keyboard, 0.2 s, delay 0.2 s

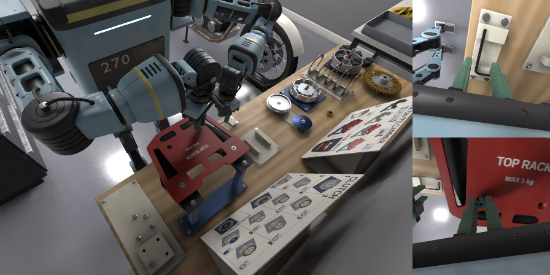R 3 525 411, 0 100 0, -51 0 -86, 15. L 107 710 602, 0 100 -1, 63 -1 -78, 31. Base. Camera 771, 4 82 57, 100 -5 0

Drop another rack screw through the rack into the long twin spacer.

R> f1 z13
